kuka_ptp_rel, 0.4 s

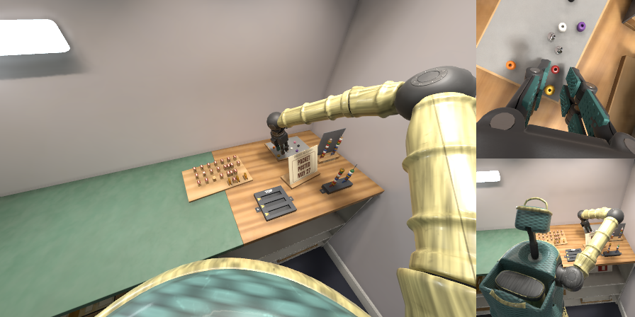R joints 113 19 44 86 92 64 -66, 892 -147 69, 26 -32 -91, -78 -63 0, 27. Torso joints 664. Base. Camera 132 11 668, 73 10 -68, 14 -99 0

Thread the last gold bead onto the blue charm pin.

PTP_REL {A1 -1.01, A2 -0.43, A3 -0.28, A4 -0.36, A5 -0.58, A6 -0.62, A7 0.65}
